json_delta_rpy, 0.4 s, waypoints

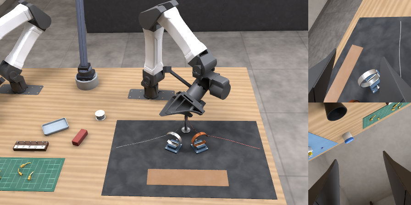R 283 -319 118, 85 27 -46, -13 94 32, 75. L 336 387 146, 73 -54 -43, -65 -33 -69, 75. Camera 1164 477 870, -77 -12 -63, -12 99 -4

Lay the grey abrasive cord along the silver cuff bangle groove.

{"left": {"position": {"x": -0.2, "y": -0.5, "z": 0.1}, "rotation": {"roll": 0.7, "pitch": -0.5, "yaw": -0.6}, "grip": 0.43}}
